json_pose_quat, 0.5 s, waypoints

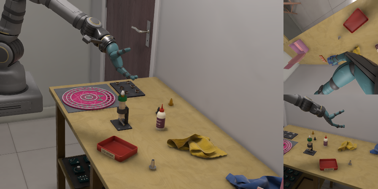R 401 -441 1172, 36 -92 17, 23 -9 -97, 81, tips 13 -10 103, 20 89 104, 6 90 105. Base. Camera -109 -1623 1618, 39 83 -39, 91 -40 7
{"arm": {"position": [0.401, -0.441, 1.172], "rotation": [0.208, -0.063, 0.641, -0.736], "gripper": 0.081, "thumb": [0.013, -0.010, 0.103], "index": [0.020, 0.089, 0.104], "middle": [0.006, 0.090, 0.105]}, "base": [0.000, 0.000, 0.000]}

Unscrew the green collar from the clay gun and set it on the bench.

{"arm": {"position": [0.582, -0.256, 1.068], "rotation": [0.435, -0.561, 0.552, -0.438], "index": [0.019, 0.089, 0.104]}}
